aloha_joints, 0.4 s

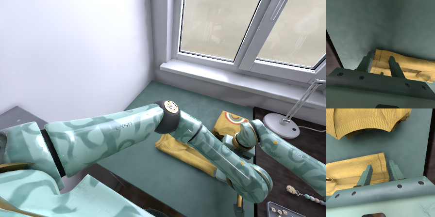R joints 63 29 -77 87 -147 97 28, 485 -130 25, -1 6 -100, -1 -100 -6, 48. L joints 79 -17 -114 76 84 -91 133, 389 -127 24, 31 6 -95, -2 100 6, 49. Torso joints 313. Base. Camera 148 34 598, 61 29 -73, 43 -90 0
[1.377, -0.294, -1.997, 1.332, 1.472, -1.583, 2.315, 0.44, 1.098, 0.502, -1.351, 1.520, -2.568, 1.685, 0.480, 0.44, 0.313, 0.000, 0.000, 0.000]

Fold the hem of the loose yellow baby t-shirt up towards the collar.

[1.345, -0.286, -1.977, 1.319, 1.443, -1.599, 2.304, 0.44, 1.088, 0.495, -1.350, 1.509, -2.573, 1.671, 0.485, 0.44, 0.313, 0.000, 0.000, 0.000]
